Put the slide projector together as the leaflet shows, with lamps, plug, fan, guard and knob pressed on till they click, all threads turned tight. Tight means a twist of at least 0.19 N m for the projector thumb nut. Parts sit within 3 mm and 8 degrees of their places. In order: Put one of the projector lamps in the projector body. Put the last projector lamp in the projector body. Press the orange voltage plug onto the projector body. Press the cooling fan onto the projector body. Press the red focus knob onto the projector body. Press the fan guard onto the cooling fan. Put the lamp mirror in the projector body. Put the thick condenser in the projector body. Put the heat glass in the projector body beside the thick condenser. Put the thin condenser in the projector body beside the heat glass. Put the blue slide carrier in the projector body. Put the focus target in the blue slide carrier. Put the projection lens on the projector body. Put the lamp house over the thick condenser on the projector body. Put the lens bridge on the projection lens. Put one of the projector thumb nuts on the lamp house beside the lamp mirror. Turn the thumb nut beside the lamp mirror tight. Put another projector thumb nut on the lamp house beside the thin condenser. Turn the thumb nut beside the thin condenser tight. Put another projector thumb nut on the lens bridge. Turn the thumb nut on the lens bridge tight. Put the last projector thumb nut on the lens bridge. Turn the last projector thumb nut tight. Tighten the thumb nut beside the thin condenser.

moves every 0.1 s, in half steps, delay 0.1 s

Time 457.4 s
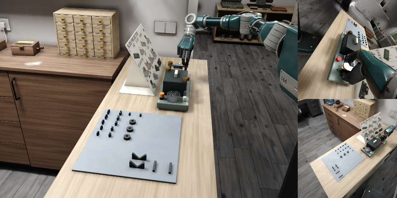C530 R555647610500600499461499408035t515524624i525575626m506572625r490540566l478539559e622585584

R481500463i499494499m500498500
R518496451i500498500
R541494456m500502501
R556498470i500501500m500501500e562528495
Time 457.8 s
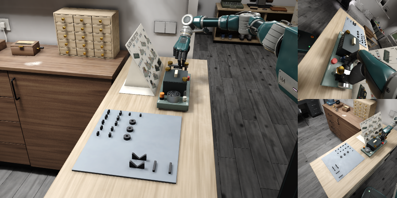C530 R556647604499600501461500408036t509519624i524570625m506570625r490540566l478539559e630588584

R559500479e553528493
R541498496t507509500
R512500517t502503500
R483502525t500501500
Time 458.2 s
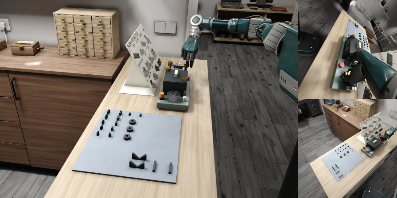C530 R564647603499600500461500408031t516524625i524570625m506570625r490540566l478539559e637591583

R466502522t499499500
R474500511
R492498501
hold
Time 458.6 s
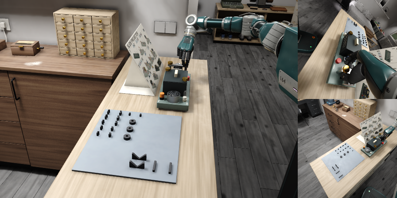C530 R559648607500600500461500408032t515523625i524570625m506570625r490540566l478539559e630589584

hold
hold
hold
hold
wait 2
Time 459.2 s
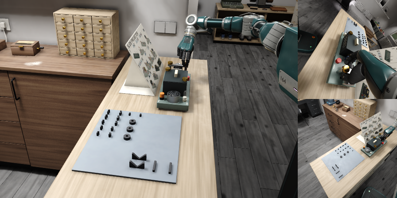C530 R559648607500600500461500408032t515523625i524570625m506570625r490540566l478539559e630589584

R501498498
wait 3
Rt500506500i500496500m500495500
hold
Ri500496500
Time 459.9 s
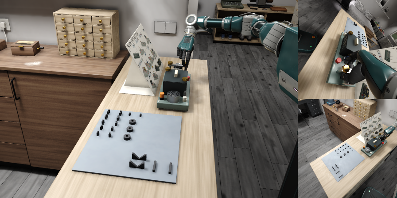C530 R559648607500600500461500408028t515525625i524569625m506568625r490540566l478539559e630589584

R502498497t500505500i500496500m500501500
Rt500504500i500496500m500501500
Rt500505500i500496500
Rt500504498i500499499m500497499
